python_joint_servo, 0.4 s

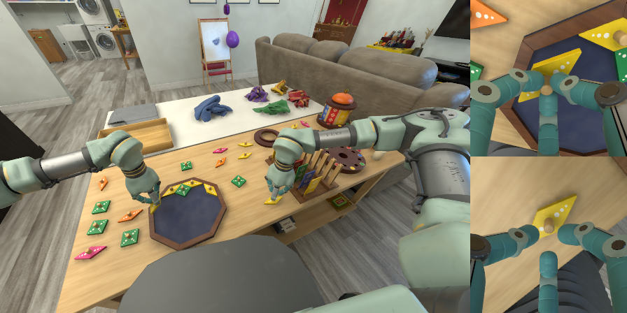R joints 96 50 -113 118 -120 86 20, 425 -243 58, 0 0 -100, -92 -39 0, 21, tips 0 -18 146, 16 9 147, -16 9 146. L joints 85 42 -93 106 -127 102 8, 479 199 74, 0 0 -100, 91 -42 0, 7, tips 0 10 146, 11 -7 146, -10 -6 146. Torso joints 262. Base. Head -12 43. Camera 106 -18 583, 71 -15 -68, -21 -98 0
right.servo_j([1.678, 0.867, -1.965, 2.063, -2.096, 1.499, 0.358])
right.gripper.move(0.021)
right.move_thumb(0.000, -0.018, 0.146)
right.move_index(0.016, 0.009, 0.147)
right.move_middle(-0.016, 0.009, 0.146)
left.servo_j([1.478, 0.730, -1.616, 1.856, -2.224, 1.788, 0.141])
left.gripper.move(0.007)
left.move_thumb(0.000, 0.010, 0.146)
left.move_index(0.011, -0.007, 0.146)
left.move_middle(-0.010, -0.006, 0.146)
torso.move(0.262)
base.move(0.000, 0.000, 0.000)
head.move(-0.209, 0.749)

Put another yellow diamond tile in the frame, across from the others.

right.servo_j([1.603, 0.855, -1.976, 2.035, -2.148, 1.445, 0.387])
right.gripper.move(0.008)
right.move_thumb(0.000, -0.012, 0.146)
right.move_index(0.009, 0.006, 0.147)
right.move_middle(-0.010, 0.006, 0.147)
left.servo_j([1.406, 0.726, -1.628, 1.830, -2.259, 1.723, 0.156])
left.gripper.move(0.000)
left.move_thumb(0.000, 0.005, 0.144)
left.move_index(0.004, -0.003, 0.142)
left.move_middle(-0.002, -0.001, 0.142)
